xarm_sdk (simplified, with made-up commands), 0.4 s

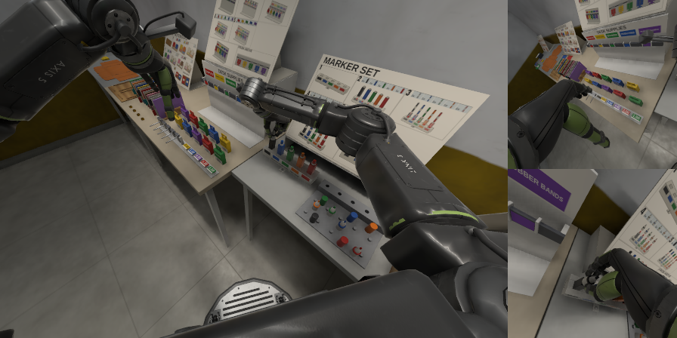R 614 -208 109, 1 0 -100, 36 -93 0, 12, tips 14 33 124, 24 60 125, 6 61 125, -10 43 56, -22 42 51. L 555 100 300, 0 0 -100, -100 0 0, 96, tips 15 12 123, 21 -106 124, 4 -106 125, -13 -107 122, -28 -104 102. Base. Camera 100 -17 523, 64 -14 -76, -21 -98 0
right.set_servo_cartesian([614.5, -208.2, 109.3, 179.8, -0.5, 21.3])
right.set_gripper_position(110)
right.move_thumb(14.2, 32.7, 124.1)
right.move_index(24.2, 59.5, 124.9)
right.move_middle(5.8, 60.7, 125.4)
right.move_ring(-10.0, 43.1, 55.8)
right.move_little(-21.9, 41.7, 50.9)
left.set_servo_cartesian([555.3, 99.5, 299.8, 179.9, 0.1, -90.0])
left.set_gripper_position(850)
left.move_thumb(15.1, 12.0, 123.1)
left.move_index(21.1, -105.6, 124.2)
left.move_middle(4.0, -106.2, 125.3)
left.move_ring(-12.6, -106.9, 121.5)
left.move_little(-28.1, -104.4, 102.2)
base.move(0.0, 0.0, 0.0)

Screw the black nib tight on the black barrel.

right.set_servo_cartesian([614.0, -207.2, 108.9, 179.8, -0.2, 19.6])
right.set_gripper_position(208)
right.move_thumb(14.4, 26.1, 124.2)
right.move_index(24.1, 66.6, 125.0)
right.move_middle(5.8, 67.0, 125.3)
right.move_ring(-10.1, 42.7, 56.8)
right.move_little(-21.5, 41.7, 50.9)
left.set_servo_cartesian([555.4, 99.9, 300.0, 179.9, 0.0, -90.0])
